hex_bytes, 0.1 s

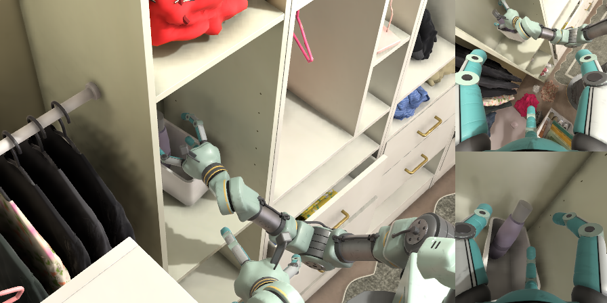R -85 1411 1198, -54 8 84, 84 -5 54, 96, tips 0 -74 147, 41 23 147, -41 23 147. L 75 1219 715, -11 67 73, 98 -3 17, 142, tips 0 82 147, 71 -41 147, -71 -41 147. Camera 1626, 2 78 63, 100 -2 0

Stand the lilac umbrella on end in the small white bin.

8457F97697F680F801522800800800800800800800800800800800800800800800000800800800800800800800800800
